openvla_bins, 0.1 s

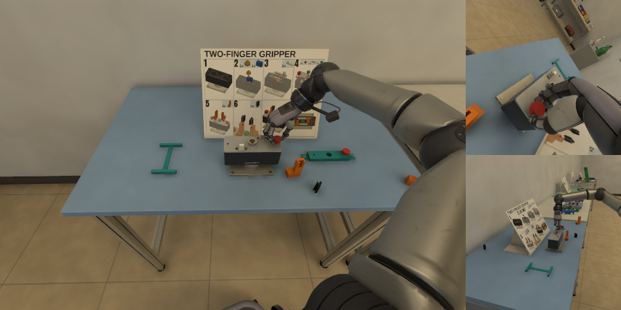R 133 -49 610, 2 66 75, -99 14 -9, 18, tips 11 23 104, 20 54 105, 5 53 105, -9 34 52. Base. Head -20 49. Camera 539, 0 -66 -75

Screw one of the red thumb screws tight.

128 128 128 129 154 158 11 128 128 128 128 128 128 128 128 128 128 128 128 128 128 128 128 128
